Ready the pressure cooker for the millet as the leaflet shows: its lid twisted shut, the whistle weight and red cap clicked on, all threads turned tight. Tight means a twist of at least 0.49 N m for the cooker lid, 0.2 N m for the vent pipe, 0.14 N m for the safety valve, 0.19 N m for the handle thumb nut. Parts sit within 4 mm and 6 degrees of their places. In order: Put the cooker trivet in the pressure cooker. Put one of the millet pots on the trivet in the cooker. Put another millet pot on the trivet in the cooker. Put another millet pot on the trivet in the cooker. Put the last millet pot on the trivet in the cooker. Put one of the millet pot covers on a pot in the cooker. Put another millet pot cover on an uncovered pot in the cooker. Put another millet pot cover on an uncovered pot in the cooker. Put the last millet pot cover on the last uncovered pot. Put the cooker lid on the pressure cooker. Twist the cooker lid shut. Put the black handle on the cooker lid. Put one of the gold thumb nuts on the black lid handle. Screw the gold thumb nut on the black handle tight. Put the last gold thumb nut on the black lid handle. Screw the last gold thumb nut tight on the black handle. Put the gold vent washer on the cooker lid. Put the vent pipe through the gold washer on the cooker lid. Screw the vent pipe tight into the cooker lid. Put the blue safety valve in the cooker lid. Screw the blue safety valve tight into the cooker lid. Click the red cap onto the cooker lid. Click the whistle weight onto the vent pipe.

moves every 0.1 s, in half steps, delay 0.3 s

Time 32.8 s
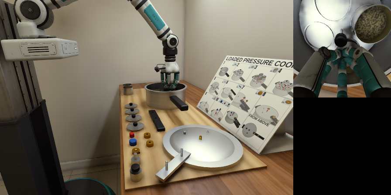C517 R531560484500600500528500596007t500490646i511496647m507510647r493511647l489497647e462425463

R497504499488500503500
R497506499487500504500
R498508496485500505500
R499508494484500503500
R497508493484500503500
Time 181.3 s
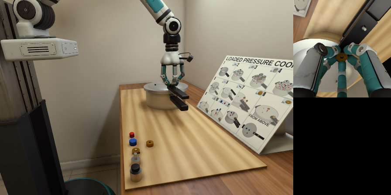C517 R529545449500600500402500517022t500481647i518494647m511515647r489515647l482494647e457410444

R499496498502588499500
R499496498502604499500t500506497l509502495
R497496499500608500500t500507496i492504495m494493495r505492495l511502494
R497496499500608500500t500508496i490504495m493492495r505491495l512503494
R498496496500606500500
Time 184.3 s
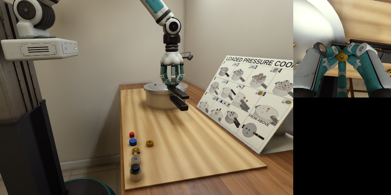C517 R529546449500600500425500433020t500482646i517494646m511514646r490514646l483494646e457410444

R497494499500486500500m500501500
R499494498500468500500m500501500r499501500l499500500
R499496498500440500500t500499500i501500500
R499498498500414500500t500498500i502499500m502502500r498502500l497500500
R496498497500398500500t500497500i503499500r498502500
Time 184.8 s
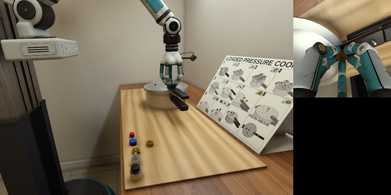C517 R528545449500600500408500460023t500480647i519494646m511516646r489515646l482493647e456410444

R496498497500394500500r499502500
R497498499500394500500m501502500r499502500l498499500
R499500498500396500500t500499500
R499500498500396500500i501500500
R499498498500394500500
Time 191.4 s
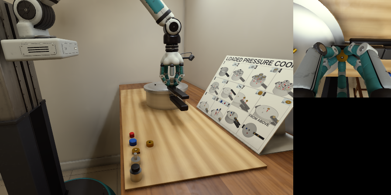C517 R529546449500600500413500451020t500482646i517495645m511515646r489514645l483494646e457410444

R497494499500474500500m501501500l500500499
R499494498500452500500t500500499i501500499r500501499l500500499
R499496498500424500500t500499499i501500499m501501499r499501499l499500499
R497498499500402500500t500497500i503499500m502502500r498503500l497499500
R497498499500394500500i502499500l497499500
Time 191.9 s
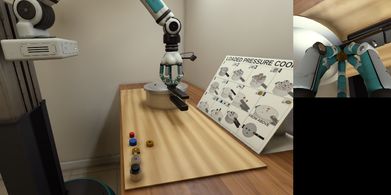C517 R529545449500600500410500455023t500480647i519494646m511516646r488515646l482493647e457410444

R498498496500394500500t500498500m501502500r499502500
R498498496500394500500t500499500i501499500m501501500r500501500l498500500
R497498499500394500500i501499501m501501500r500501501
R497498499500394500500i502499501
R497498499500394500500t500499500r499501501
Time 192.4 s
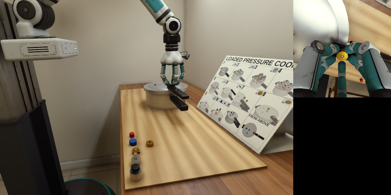C517 R529545449500600499479500402029t500477646i521493645m513518646r487518646l479493646e456410444

R499498498500392500500m500501500
R499498498500392500500
R499500498501394502500
R497500499501394502500
R497498499500394500500
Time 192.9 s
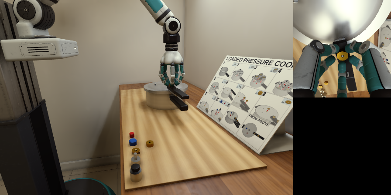C517 R529545449500600500570499429031t500476646i523492646m514519646r486519647l478493646e456410444

R497496499500394500500
R497498499500394500500
R499498498500394500500
R499498498500394500500
R499498498500392500500
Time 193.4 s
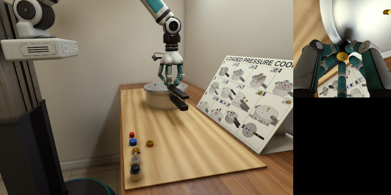C517 R528545449500600500598500518032t500476646i523492646m514519646r486519647l478493646e456410444

R497498499500392500500
R497498499500394500500
R497500499500406500500
R499502498500432500500
R499502498500458500500t500502500i498501500m499498500r502498500l502501500
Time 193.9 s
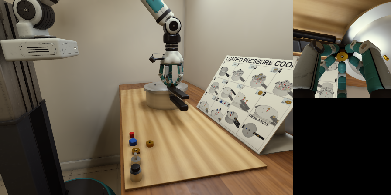C517 R529545449500600500539500592032t500476646i523492646m514519646r486519647l478493646e456410444

R497500499500478500500t500504500i496502500m498496500r503496500l504501500
R497498499500490500500r503496500
Rt500504500i496501500m498496500r503496500l504501500
Rt500504500i496501500m497497500l504501500
Rt500500499i498500499m499499499r502498498l502501499
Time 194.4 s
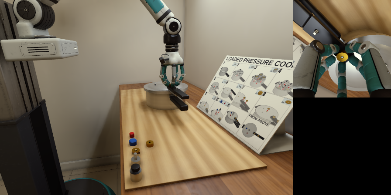C517 R529546449500600500493500600027t500479646i521493646m513517646r487517647l480493646e457410444

Rt500503498i494502497m496496497r505494496l506502497
R496498497502518499500t500504497i493502495m495494495r506492494l508503495
R496498497502558499500t500505498i493502496m496494496r505493495l507502496
R498498496500592500500i494502497m496495497
R498496496500604500500t500505498i493503497m495494497r505492496l508502496
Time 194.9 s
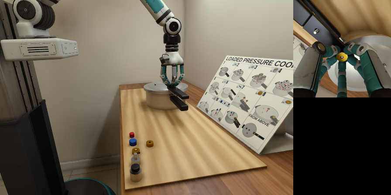C517 R529546449500600500497500600021t500481646i517494646m511515646r489515646l482494646e457410444

R497496499500606500500t500506497i492503495m494493495r506490494l510502495
R497496499500606500500i491504495m493492495
R497496499500606500500r506489494
R496496497500606500500
R496496497500606500500
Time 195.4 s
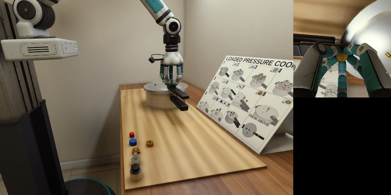C517 R529546449500600500577500563020t500482645i517495645m511514645r489515646l483495646e457410444

R496496497500606500500i491503495
R497496499500606500500
R497496499500604500500
R496496497500604500500
R496496497502606499500
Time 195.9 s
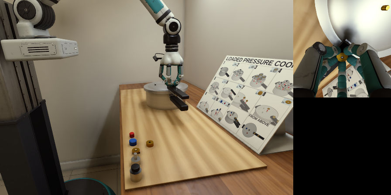C517 R529546449500600500596500472020t500482645i517495645m511514646r489515646l483495646e457410444

R497496499502606499500
R497496499500606500500
R497496499500606500500
R497496499500606500500i491505495m491494495l510500495
R497496499500606500500
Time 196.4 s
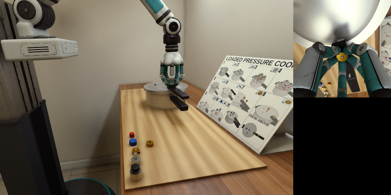C517 R529546449500600500531500405020t500482645i517494645m512513646r490515646l483495646e457410444

R499496498500606500500i492508495m489496495r502489495l511498495
R499496498500606500500i493510495r501489495l511496495
R499496498500606500500i494512495r499487495l511496495
R497496499500606500500
R497498499499590498500t500504498i496505497m495497497r501493497l507498497
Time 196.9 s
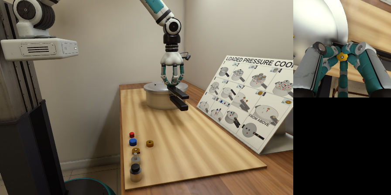C517 R529546449500600500432500426020t500481646i516493645m511513645r494516646l482497646e457410444

Rt500501500i498499500m500499500r501500500l501502500
R500496500500504500500t500500499i499497500m502500500r501501500l500501500
R500496500500478500500t500500499i500498500m502500500r500501500l499500500
R499496498500456500500t500499499r499501499
R497496499500424500500i501499499m501501499l499499499
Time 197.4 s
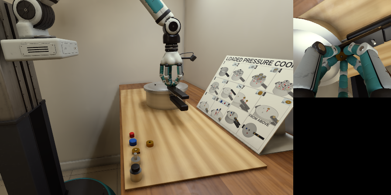C517 R528545449500600500406500465022t500480646i518494646m512514646r493517646l481496646e457410444

R497498499500412500500t500498501i502499500m501502500r498502500l498499500
R497500499500430500500t500499500r499501500
R497502499500456500500t500500501i500502501m498501501r497496501l502499501
R499500498500476500500t500503501i498502501m497499501r498494501l504499501
R498498496500488500500r499495501l505500500
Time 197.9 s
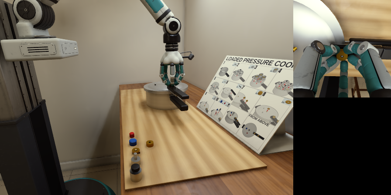C517 R528545449500600500442500419026t500478646i519492645m513515645r492519646l479495646e457410444

Rt500504501i496502501m497497501r499499500
Rt500502499i497501499m498498499r502496498l504501498
R497500499t500505496i493503495m496495496r505492495l508503495
R497500499t500505496i493503495m496494495r506492495l509503495
hold
Rt500505497i492502496
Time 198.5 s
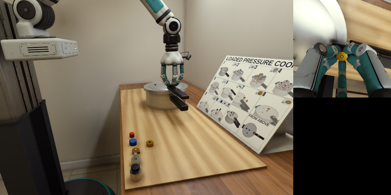C517 R529545449500600499452500412022t500480647i518494647m511515647r489515647l482494647e457410444

R499498498502512499500t500507497i490503495m494493496r506491495l510504495
R499498498502528499500m494493495r506491494
R499496498500536500500
R497496499500538500500l511502494
R497498499500538500500t500507496i490506494m492493495r505489494l512501494
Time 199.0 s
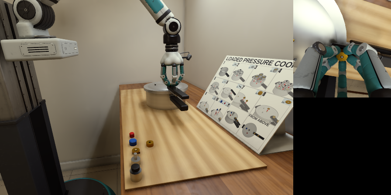C517 R529546449500600500444500417020t500481646i517493646m511514646r490515646l483496646e457410444

R499496498500538500500t500508495i489507493m490492493r505487493l514500493
R499496498500526500500t500509495i488509492m488492492r505486492l515499492
Rt500510495i488511492m488491492r504485492l516498492
Ri488512492m488492493r503484492l517496492
hold
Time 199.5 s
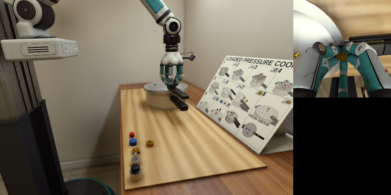C517 R528546449500600500421500439019t500482645i516491645m512513645r493516646l483498646e457410444

Rt500508496i489510493m491492494r503486494l515497493
Rt500503499i496505498m495497498r501494498l506498498
Rt500499500i501500500m500500499r500501500l499500500
Rm500501500
Rt500499499r499500499
Ri501500499m500501499r499500499l500499499
Rt500498500i502499500m501502500r498501500l499498500
Rt500497500i503499500m502503500r498502500l498498500
Rt500498500m501502500l498498499
Rm501501500
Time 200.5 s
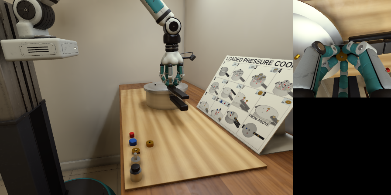C517 R529545449500600500420500439024t500479645i517490645m513514645r492518646l480498646e457410444

Ri502501500m500502500r497501500l498498500
R497480499t500499501i503502501m500502501r496501501l498497501
R496456497t500497501i504502501m501504501r495501501l498497501
R492446484500486500500t500496501i504501501m501504501r496502501l497497501
R486452467500468500500
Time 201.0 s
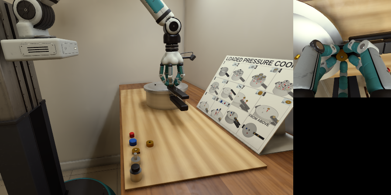C517 R529544449500600500420500440029t500477646i521490646m514517645r489520646l478495646e456409444

R478476444500446500500
R471500425500428500500
R467514416500420500500
R468516420500422500500i501501500
R473514435500436500500
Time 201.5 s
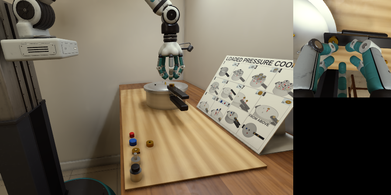C517 R524536436500600500454500411037t500473647i525491647m515521646r485522647l475492647e450403439

R481512451500452500500
R485510463500462500500
R485510465498464501500
R479518452498454501500
R473530435500438500500
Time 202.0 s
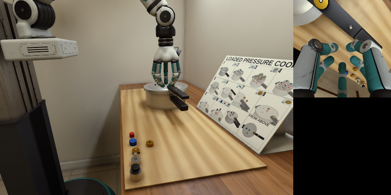C517 R519540422500600501499501400037t500473647i525492647m515521646r485522647l475492647e450402431

R469538422500424500500
R467542416500418500500
R466544414500416500500
R466546414499414498500
R466546414499414498500
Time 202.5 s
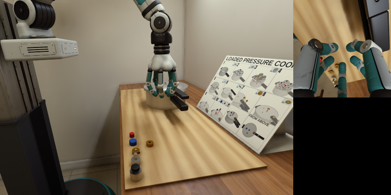C517 R512548405500600500555500416037t500473647i525492647m515521646r485522647l475492647e451406422

R467544416499414498500
R467542418498416501500
R469540422498420501500
R474532437498436501500
R479524457499454498500
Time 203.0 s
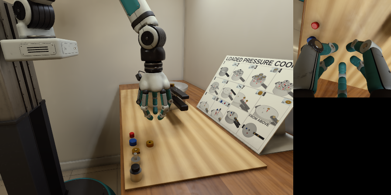C517 R503562380500600500599500486037t500473647i525492647m515521646r485522647l475492647e452414407

R489512477499474498500
R494504492498490501500
R498498501498496501500
hold
hold
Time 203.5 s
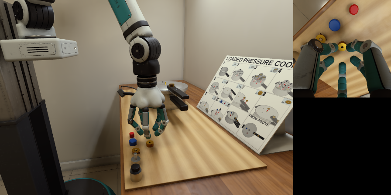C517 R499567371500600500599500516037t500473647i525492647m515521646r485522647l475492647e451419400

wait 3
R499498503
R497498504
hold
hold
R498524501t500501500i499500500r501498500l501500500
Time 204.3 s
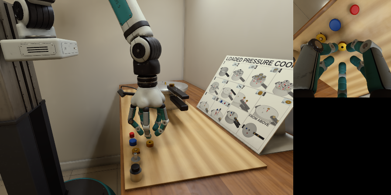C517 R499567372500600500599500516037t500473647i525492647m515521646r485522647l475492647e452419400

R498548501t500502499i497501499m499498499r502496498l503500499
R498550501t500505498i492502497m496494497r505493496l508502497
R498534501t500502500i497501500m499498500r501497500l502500500
R498518501t500503501i497501501m498498501r501498501l503501501
R498506501i498500502m499499502r500499502l501500502
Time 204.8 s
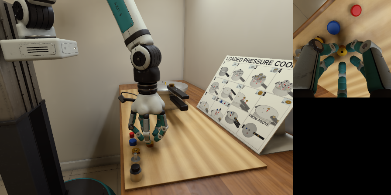C517 R499574372500600500599500516031t500475646i523493646m514519645r487518645l477493646e454424399

Rt500504501i496501501m498498501r502497501l503501501
Rt500505500i495502500m497496500r503496500l505502500
Rt500505500i494502500m497496500r503496500l505502500
Rt500501500i498501500m497496500r501499500l506502500
R498494501t500503499i496501498m498498499r503497498l503501498
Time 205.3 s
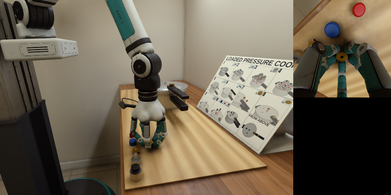C517 R500577372500600500599500516024t500480647i518494647m512516647r489515647l481494647e455426398

R499474503500498500500t500506497i491503495m496494496r506492495l508502495
R502452508500492500500t500510495i486504492m493490493r508489492l512504492
R510440526500470500500m492490492r508488492l513504492
R520442546500444500500t500509495i486504492m493490493l512504493
R530446559500426500500m493491494
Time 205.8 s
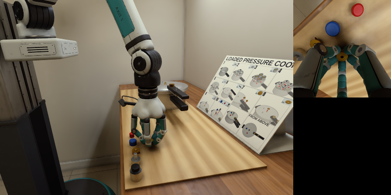C517 R500572373500600500598500519020t500482647i517495647m511514647r489514647l483495647e454422400

R533450564500418500500r508490493
R535450568500414500500
R533450569500414500500
R532452567500414500500
R534452566502414499500
